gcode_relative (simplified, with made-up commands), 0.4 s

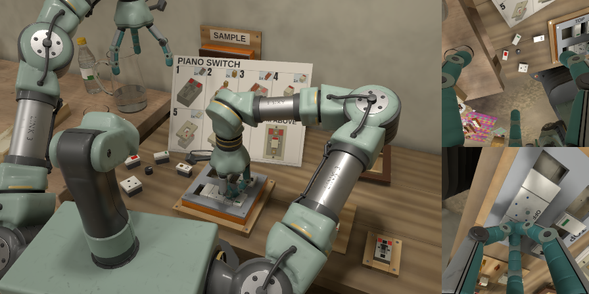R 379 -92 71, 0 0 -100, 98 -22 0, 0, tips 0 -7 145, 4 3 145, -7 2 145. L 542 170 338, 0 0 -100, 1 -100 0, 134, tips 0 75 147, 65 -37 147, -65 -37 147. Base. Camera -273 -247 707, 78 21 -59, 23 -97 -4

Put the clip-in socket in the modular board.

T1 G91 G1 X-0.1 Y-24.8 Z50.6 A0.0 B0.2 C-3.1 S55.9
T1 M100 (thumb) 0.0 -31.3 5.0
T1 M100 (index) 33.5 19.9 8.7
T1 M100 (middle) -33.2 18.1 8.7
T2 G91 G1 X-58.1 Y12.1 Z-25.4 A0.0 B-0.2 C18.5 S104.4
T2 M100 (thumb) 0.0 -5.9 0.3
T2 M100 (index) -10.6 6.7 0.4
T2 M100 (middle) 10.7 6.7 0.4
